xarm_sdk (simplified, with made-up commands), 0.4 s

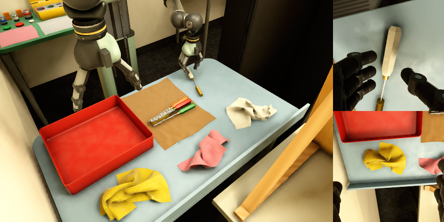R 548 -308 363, 0 0 -100, 0 100 0, 126, tips 0 -75 145, 23 74 147, 0 74 147, -23 74 147. L 265 226 58, 0 0 -100, 28 96 0, 34, tips 0 26 145, 23 -25 147, 0 -25 147, -23 -25 147. Base. Camera 974 -440 714, -58 41 -70, 60 80 -2
right.set_servo_cartesian([548.0, -307.5, 362.9, 179.9, -0.1, -180.0])
right.set_gripper_position(850)
right.move_thumb(0.0, -75.3, 145.1)
right.move_index(23.0, 73.6, 146.7)
right.move_middle(0.0, 73.6, 146.7)
right.move_ring(-23.0, 73.6, 146.7)
left.set_servo_cartesian([264.6, 225.9, 58.3, -179.9, 0.1, 163.6])
left.set_gripper_position(227)
left.move_thumb(0.0, 26.5, 145.4)
left.move_index(23.0, -24.6, 146.8)
left.move_middle(0.0, -24.9, 147.1)
left.move_ring(-23.0, -24.7, 146.5)
base.move(0.0, 0.0, 0.0)

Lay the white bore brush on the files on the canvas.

right.set_servo_cartesian([548.0, -307.7, 362.8, 179.9, -0.1, -180.0])
left.set_servo_cartesian([257.0, 232.7, 48.2, -180.3, 0.0, 158.6])
left.set_gripper_position(228)
left.move_thumb(0.0, 26.7, 145.3)
left.move_index(23.0, -23.8, 146.7)
left.move_middle(0.0, -24.6, 147.0)
left.move_ring(-23.0, -24.1, 146.4)
base.move(0.0, -0.1, 0.0)
